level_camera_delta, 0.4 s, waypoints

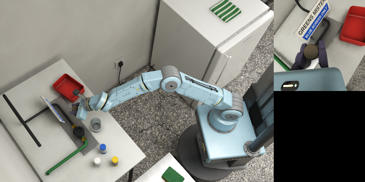R -245 1444 705, -81 56 14, 16 -1 99, 30. Base. Camera 1583, 4 87 49, 100 -5 0

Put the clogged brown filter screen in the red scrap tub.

R474515660500508500470 B500500500
